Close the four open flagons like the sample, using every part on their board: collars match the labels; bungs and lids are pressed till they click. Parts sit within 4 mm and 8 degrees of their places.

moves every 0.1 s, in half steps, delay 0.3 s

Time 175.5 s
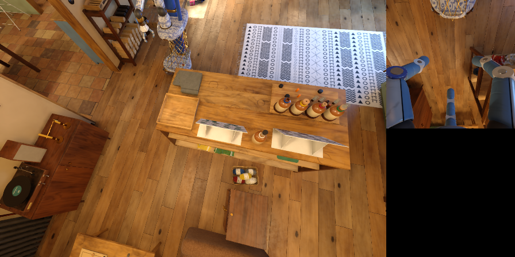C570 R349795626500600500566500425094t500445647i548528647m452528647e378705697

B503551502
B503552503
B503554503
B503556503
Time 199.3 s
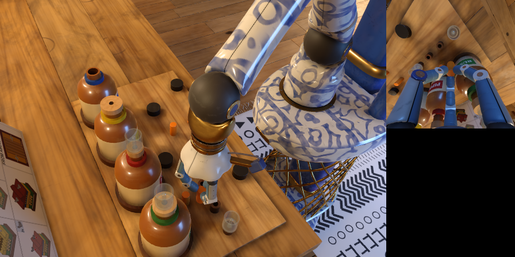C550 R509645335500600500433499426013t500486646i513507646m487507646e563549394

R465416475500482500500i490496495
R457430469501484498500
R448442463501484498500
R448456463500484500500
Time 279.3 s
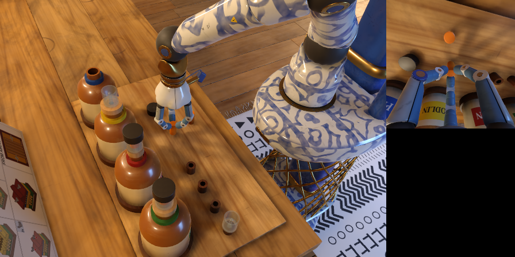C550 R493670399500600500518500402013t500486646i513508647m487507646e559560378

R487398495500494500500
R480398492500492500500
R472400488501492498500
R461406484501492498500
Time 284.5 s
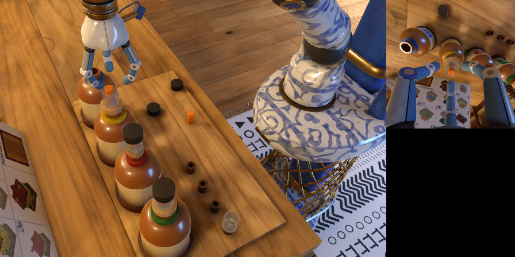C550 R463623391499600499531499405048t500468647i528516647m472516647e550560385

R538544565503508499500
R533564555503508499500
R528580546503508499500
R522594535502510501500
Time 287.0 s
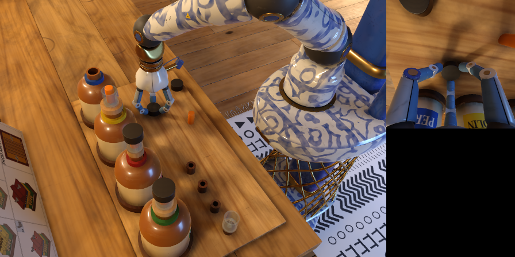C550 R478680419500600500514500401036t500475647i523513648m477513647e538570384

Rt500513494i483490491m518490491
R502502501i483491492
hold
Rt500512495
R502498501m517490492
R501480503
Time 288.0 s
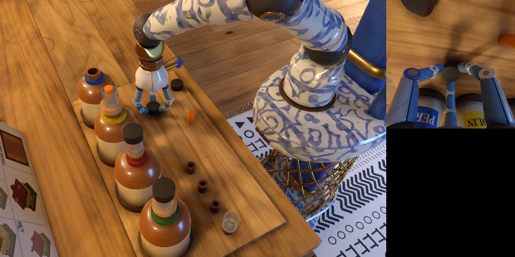C550 R478674419500600500514500401034t500476646i522512646m478513646e540568385

R498390490498498504500
R492390482498498506500
R489392474498500506500
R484402465498500506500i483493492
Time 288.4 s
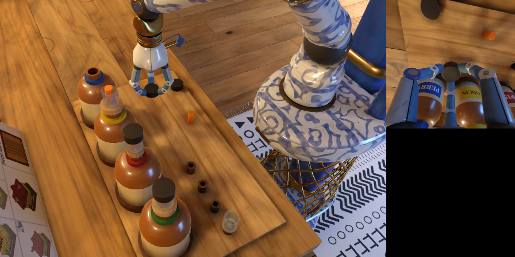C550 R478655418498600500514500401034t500476646i522512646m478513646e550559386

R480412455498500506500
R474426444498500506500
R469440433498500506500
R463454422497500507500
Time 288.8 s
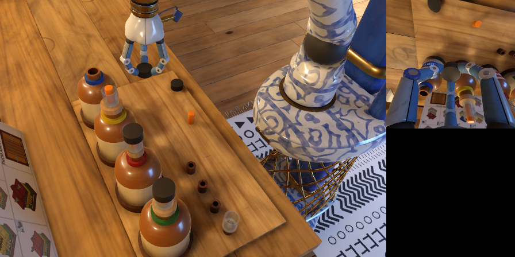C550 R474634411493600498515499401034t500476646i521513646m478513646e557554388

R458464413497500507500
R461474417498500506500
R466484430498500506500
R480500455
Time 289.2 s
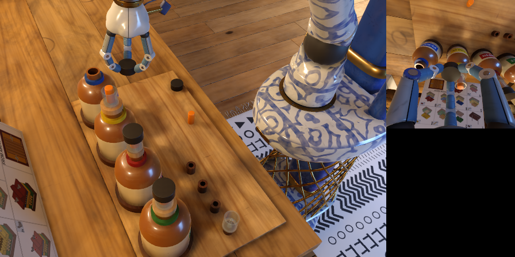C550 R465623395489599497514499401034t500476646i521513646m477513646e556557384

R493512480
hold
R504504502
hold
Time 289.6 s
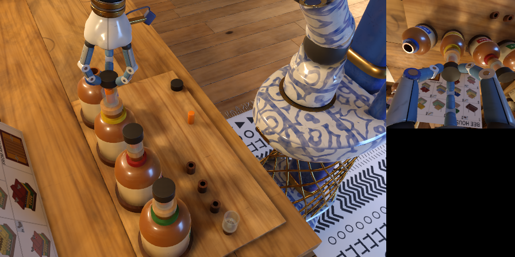C550 R460622384487599497514499401034t500476646i521513646m477513646e553561381

hold
R506502502501500507500
R507506503503500514500i485492493
R508510501
R506512500
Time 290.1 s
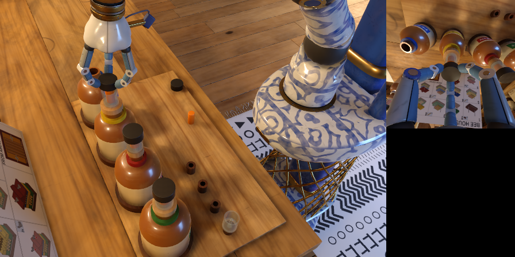C550 R459623384486599496514498401034t500476646i521513646m477513646e554560381

R504514502
R504510502
R502506501
R500504500
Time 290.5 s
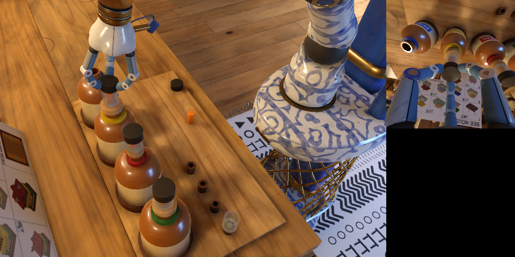C550 R460625384481598497515500401034t500476646i521512646m477513646e557560380

hold
R502502501501500498500
R502502501503500493500
R500504500505500487500
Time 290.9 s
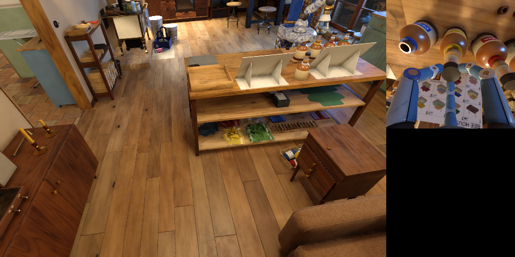C542 R791667751495598482597500474034t500476646i521512646m477513646e833600838

R500506500516500500500
R498506502516500498500
R500504504510500498500
hold
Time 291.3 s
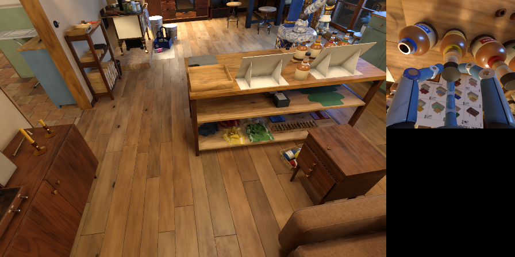C542 R791667751495599490597502474034t500476646i521512646m477513646e832604833

R500502504
R500502504500500500500
hold
hold
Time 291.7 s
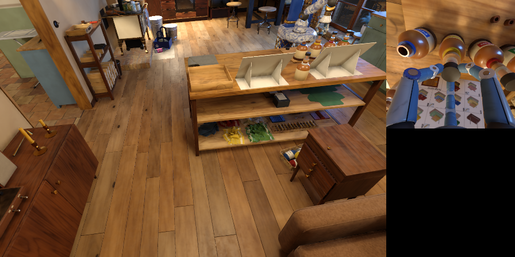C542 R791668751496600495597503474034t500476646i521512646m478513646e830606831

R500502504t499515494i481490491m522487488
R500504504t499526487i469483480m534481476
R500508504t499532481i461479470m541477466
R500512504t499532481
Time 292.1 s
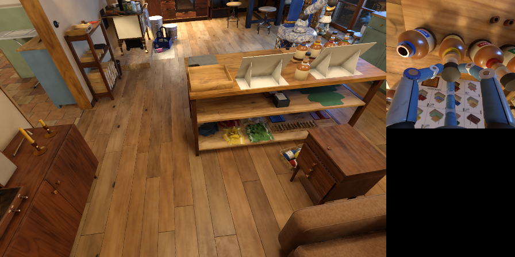C542 R791668751496600495597503474033t500476646i521512646m478513646e830606831

R500518504
R500524504t499531481i462478471
R500524504t499531482m540477468
hold
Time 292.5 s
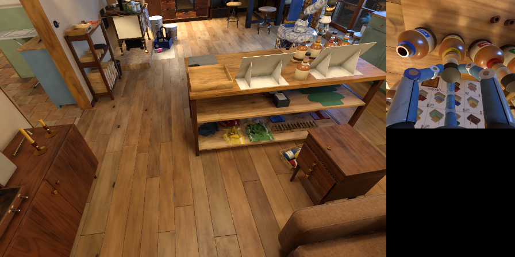C542 R791669751496600495597502474031t500478645i520513645m478513645e830606830

hold
R502516504t500527485i467480477m536480475
R502512504t500523488i471482481m532482480
R500506504t500521490i474483484m529484483
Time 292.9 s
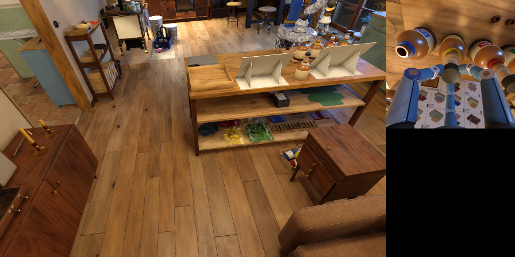C542 R791669751496600495597502474031t500478645i519513644m478512645e830606830

R500500504t500519491i476485486m527485485
R500496504t500518492i478486488m525486487
R500490504t500517493i479487489m524487488
R500478504i480487489m523488488
R500470504t500516493i480488490m523488489
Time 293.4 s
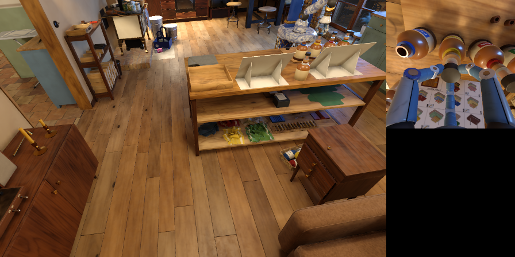C542 R791668751496600495597502474032t500477645i520512645m477512646e830606830

R500466504m522488489
R500462506i480489490
R502456516m521488490
R509452532500500500500t500516493
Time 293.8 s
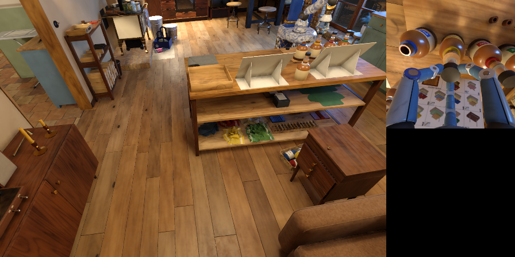C542 R791664751496600495597503474033t500476646i520512645m477512646e829605831

R523462562502500498500m521489490
R535480587504500498500i481489490
R542492605504500498500
R544496609
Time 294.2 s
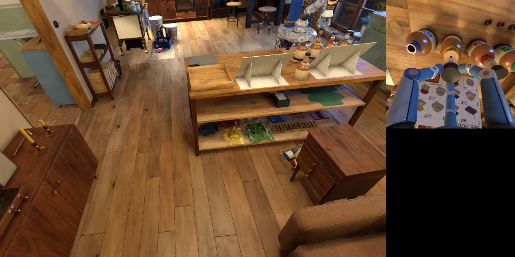C542 R792654755496600495597502474033t500476646i520512646m477512646e830600837

R544498611504500498500e539482567
R542500609506500498500e555502551
R538500591e551512535
R529498572504500500500
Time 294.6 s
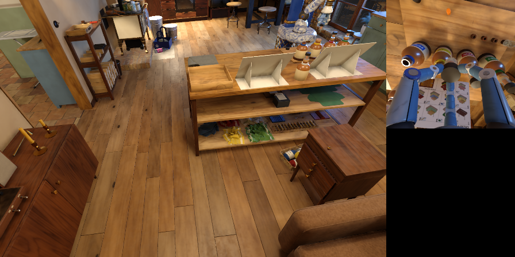C542 R800653775499600497597501474033t500476646i520512646m477512646e836590858

R515498544504500500500
hold
hold
hold
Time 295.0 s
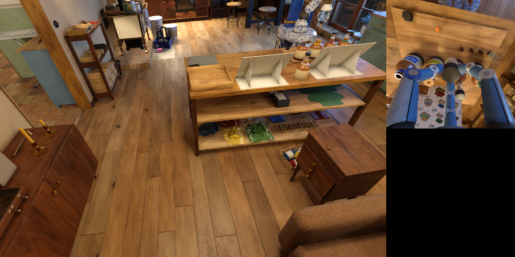C542 R807652792500600498597499474033t500476646i520512646m477512646e843589870

hold
Rm520488490
hold
B500498500
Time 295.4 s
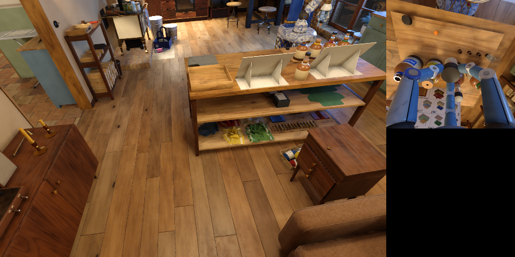C542 R807652793500600500597500474033t500476646i520512646m477512646e843590870

B499495500
B497491500
B495488500
B494484500
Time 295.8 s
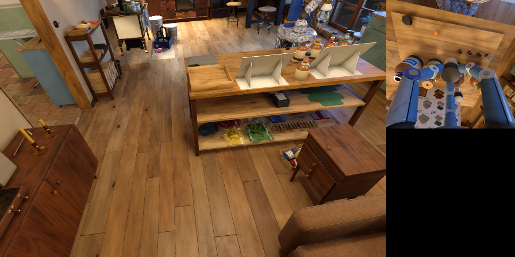C542 R806652793500600500597500474033t500476646i520512646m477512646e842590870

B493480500
B492476500
B490473500
B489469500
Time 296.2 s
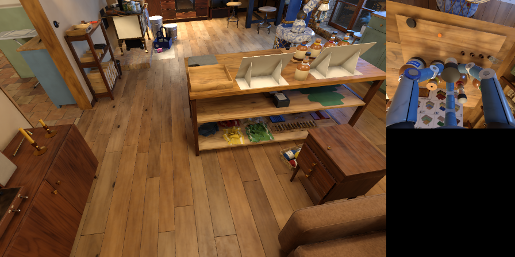C542 R800652794500600500597500474033t500476646i520512646m477512646e836590872

B488466500
B487464500
B486461500
B486458500
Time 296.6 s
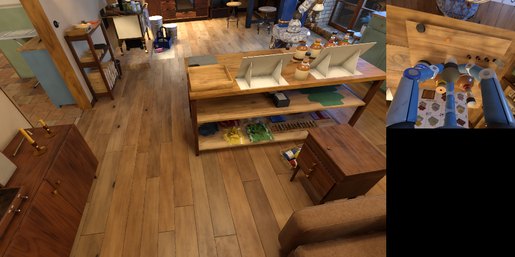C542 R787652798500600500597500474033t500476646i520512646m477512646e823590875

B485455500
B483453500
B482451500
B482450500
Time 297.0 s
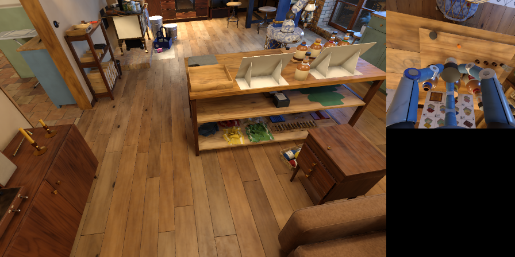C542 R769652802500600500597500474033t500476646i520512646m477512646e805590880

B482448500
B482447500
B481446500
B480445500
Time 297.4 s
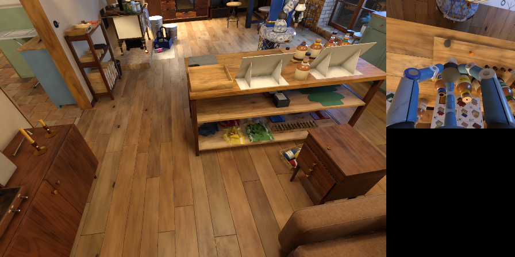C542 R744652809500600500597500474033t500476646i520512646m477512646e783590885

B480444500
B481444500
B481445500
B481445500
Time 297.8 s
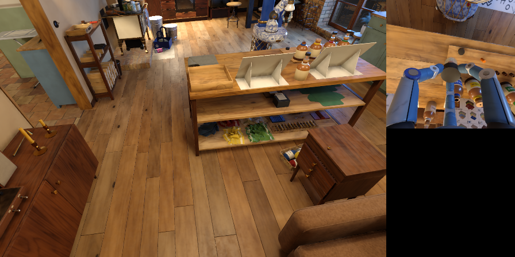C542 R720652815500600500597500474033t500476646i520512646m477512646e759590892

B480445500
B481446500
B481447500
B482449500
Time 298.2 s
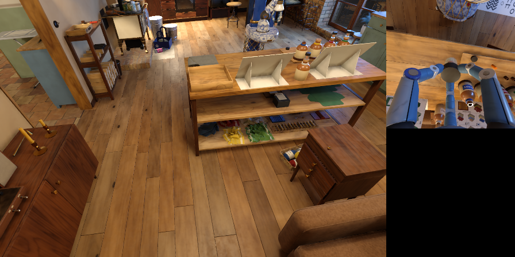C542 R699652820500600500597500474033t500476646i520512646m477512646e735590898

B482450500
B483452500
B484454500
B483456503
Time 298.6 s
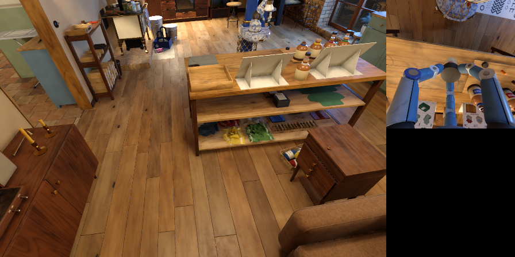C542 R676652826500600500597500474033t500476646i520512646m477512646e713590903

B483458503
B485462501
B487465499
B490467499
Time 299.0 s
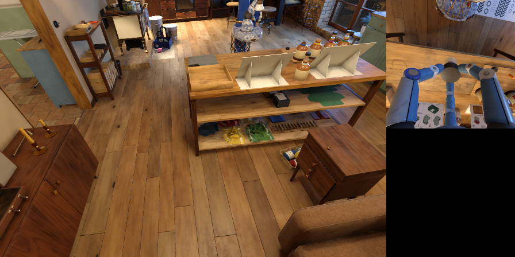C542 R656652832501600499597499474033t500476646i520512646m477512646e695590908

R504502504 B491470499
B492474499
B493478499
B494481500
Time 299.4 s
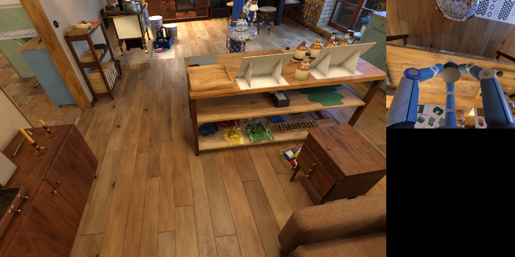C542 R641652835500600500597500474033t500476646i520512646m477512646e681591911

B494485499
B495489499
B497493498
hold
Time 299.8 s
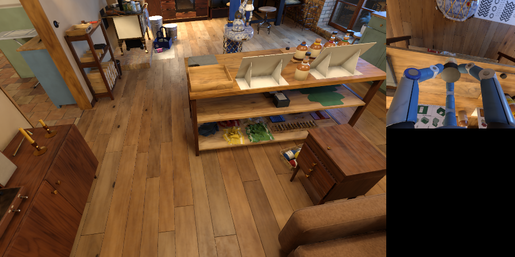C542 R634652839500600499597500474033t500476646i520512646m477512646e672591912

B500498501
B500497501
B500494501
B500491500
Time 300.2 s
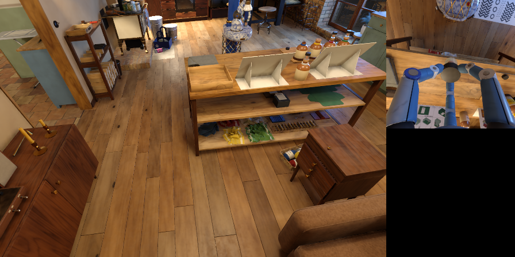C542 R632652839500600500597500474033t500476646i520512646m477512646e670592911

B500489500
B500487500
B499484500
B499481500
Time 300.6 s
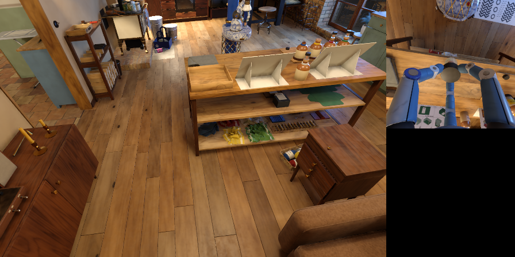C542 R628652838500600500597500474033t500476646i520512646m477512646e667592910

Ri480489490m520489491 B499478500
B499475499
B499473499
B499471500
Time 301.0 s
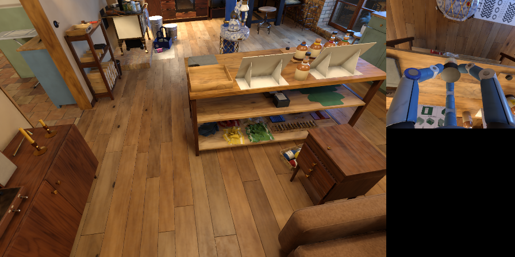C542 R619652838500600500597500474033t500476646i520513646m477512646e659592910

B499468500
B499466499
B499464499
B499461499
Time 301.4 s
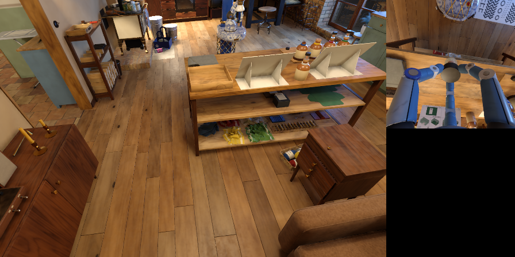C542 R606652837500600500597500474033t500476646i520513646m477512646e647592909

B499459499
B499457500
B499457500
B498452499
